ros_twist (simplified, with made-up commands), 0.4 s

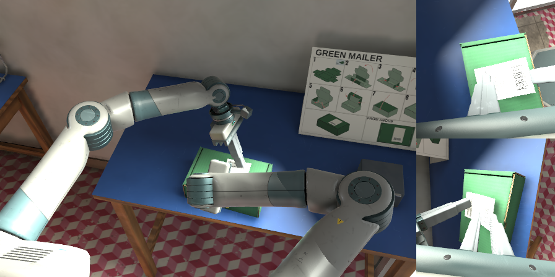R 587 -116 122, 63 -2 -78, -78 2 -63, 18. L 685 -125 92, -17 -33 -93, -99 8 15, 0. Base. Camera -16 -322 1080, 59 25 -76, 32 -94 -6

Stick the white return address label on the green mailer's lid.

right_twist: {linear: {x: -0.052, y: -0.196, z: 0.056}, angular: {x: 0.02, y: 0.26, z: 0.01}}
right_gripper: {position: 0.043}
left_twist: {linear: {x: -0.090, y: 0.002, z: 0.027}, angular: {x: -0.02, y: -0.35, z: 0.13}}
left_gripper: {position: 0.000}
cmd_vel: {linear: {x: 0.000, y: 0.000}, angular: {z: 0.000}}
